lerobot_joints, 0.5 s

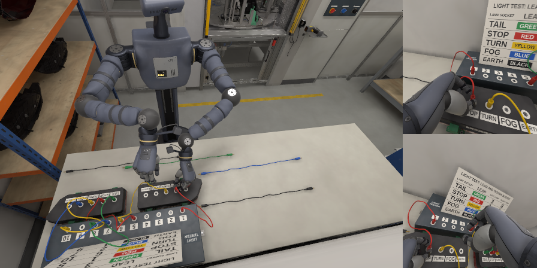R joints 85 25 -72 82 42 -88 76, 693 -131 264, 15 5 -99, 91 -40 11, 6, tips 15 32 124, 16 62 126, 6 44 74, -10 40 66, -21 39 59. L joints 78 12 -100 74 31 -49 127, 690 -56 95, 26 -55 -79, -91 -42 -1, 2, tips 16 -36 124, 16 -59 126, 7 -45 63, -10 -43 56, -22 -41 51. Torso joints 741. Base. Camera 998 -73 908, -57 20 -79, 26 96 6
{"right_j1.pos": 84.5, "right_j2.pos": 25.2, "right_j3.pos": -72.3, "right_j4.pos": 82.1, "right_j5.pos": 41.6, "right_j6.pos": -88.2, "right_j7.pos": 75.7, "right_grip.pos": 6, "right_thumb_x.pos": 15.3, "right_thumb_y.pos": 31.9, "right_thumb_z.pos": 124.0, "right_index_x.pos": 16.0, "right_index_y.pos": 62.3, "right_index_z.pos": 125.9, "right_middle_x.pos": 6.1, "right_middle_y.pos": 43.5, "right_middle_z.pos": 73.9, "right_ring_x.pos": -9.7, "right_ring_y.pos": 40.3, "right_ring_z.pos": 65.7, "right_little_x.pos": -21.1, "right_little_y.pos": 38.8, "right_little_z.pos": 59.4, "left_j1.pos": 78.5, "left_j2.pos": 12.5, "left_j3.pos": -100.3, "left_j4.pos": 74.0, "left_j5.pos": 30.9, "left_j6.pos": -49.2, "left_j7.pos": 127.4, "left_grip.pos": 2, "left_thumb_x.pos": 16.4, "left_thumb_y.pos": -35.6, "left_thumb_z.pos": 124.1, "left_index_x.pos": 16.2, "left_index_y.pos": -58.8, "left_index_z.pos": 126.0, "left_middle_x.pos": 6.5, "left_middle_y.pos": -45.4, "left_middle_z.pos": 62.9, "left_ring_x.pos": -10.3, "left_ring_y.pos": -42.7, "left_ring_z.pos": 56.2, "left_little_x.pos": -21.8, "left_little_y.pos": -41.4, "left_little_z.pos": 51.0, "t1.pos": 741.3, "forward.pos": 0.0, "left.pos": 0.0, "turn_left.pos": 0.0}

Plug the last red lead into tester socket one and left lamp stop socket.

{"right_j1.pos": 84.4, "right_j2.pos": 25.2, "right_j3.pos": -72.4, "right_j4.pos": 82.1, "right_j5.pos": 41.5, "right_j6.pos": -88.2, "right_j7.pos": 75.7, "right_grip.pos": 6, "right_thumb_x.pos": 15.5, "right_thumb_y.pos": 32.2, "right_thumb_z.pos": 124.0, "right_index_x.pos": 15.9, "right_index_y.pos": 61.4, "right_index_z.pos": 125.9, "right_middle_x.pos": 5.7, "right_middle_y.pos": 43.8, "right_middle_z.pos": 73.2, "right_ring_x.pos": -9.7, "right_ring_y.pos": 40.4, "right_ring_z.pos": 65.7, "right_little_x.pos": -20.9, "right_little_y.pos": 38.7, "right_little_z.pos": 59.5, "left_j1.pos": 80.7, "left_j2.pos": 14.4, "left_j3.pos": -100.5, "left_j4.pos": 77.5, "left_j5.pos": 32.4, "left_j6.pos": -50.5, "left_j7.pos": 127.6, "left_grip.pos": 6, "left_thumb_x.pos": 16.1, "left_thumb_y.pos": -32.1, "left_thumb_z.pos": 124.1, "left_index_x.pos": 16.2, "left_index_y.pos": -61.8, "left_index_z.pos": 126.0, "left_middle_x.pos": 6.5, "left_middle_y.pos": -45.4, "left_middle_z.pos": 64.9, "left_ring_x.pos": -10.3, "left_ring_y.pos": -41.7, "left_ring_z.pos": 58.2, "left_little_x.pos": -21.8, "left_little_y.pos": -40.4, "left_little_z.pos": 52.0, "t1.pos": 742.4, "forward.pos": 0.0, "left.pos": 0.0, "turn_left.pos": 0.0}
